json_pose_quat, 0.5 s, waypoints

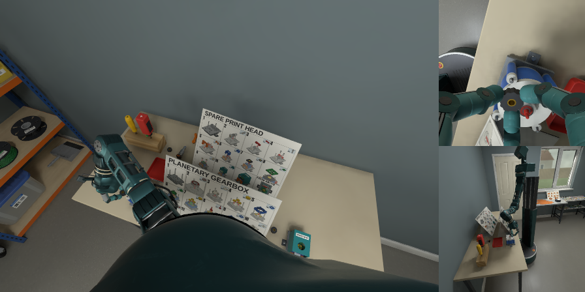R 461 281 136, 0 0 -100, 74 -68 0, 20, tips 0 -19 152, 16 9 152, -15 9 152. Base. Camera 100 -17 861, 55 -13 -82, -23 -97 0
{"arm": {"position": [0.461, 0.281, 0.136], "rotation": [0.002, -0.916, -0.402, -0.001], "gripper": 0.020, "thumb": [0.000, -0.019, 0.152], "index": [0.016, 0.009, 0.152], "middle": [-0.015, 0.009, 0.152]}, "base": [0.000, 0.000, 0.000]}

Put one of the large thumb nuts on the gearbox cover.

{"arm": {"position": [0.461, 0.282, 0.122], "rotation": [0.001, -0.891, -0.454, 0.000], "gripper": 0.005, "thumb": [0.000, -0.007, 0.147], "index": [0.001, 0.001, 0.143], "middle": [-0.001, -0.002, 0.143]}}
